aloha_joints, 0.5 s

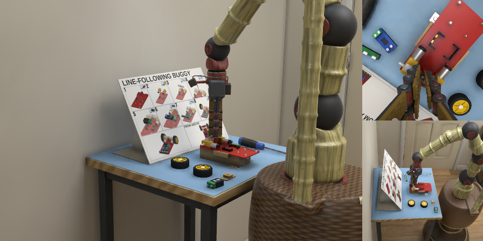R joints 11 -8 31 115 0 42 129, 429 -78 94, 0 0 -100, -63 78 0, 8. Torso joints 130. Camera -536 1262 534, 62 -75 -24, -77 -64 1
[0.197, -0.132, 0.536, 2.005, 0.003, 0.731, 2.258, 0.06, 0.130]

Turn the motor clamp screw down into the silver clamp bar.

[0.187, -0.135, 0.538, 2.009, 0.000, 0.734, 2.917, 0.11, 0.130]
